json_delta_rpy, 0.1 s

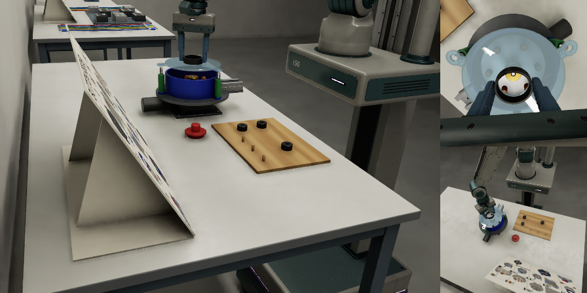R 481 -130 157, 1 0 -100, 85 -53 1, 55. Base. Camera 897 981 431, -38 -82 -42, -91 40 4

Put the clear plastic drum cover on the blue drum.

{"arm": {"position": {"x": -0.1, "y": 0.0, "z": -1.5}, "grip": 0.41}}
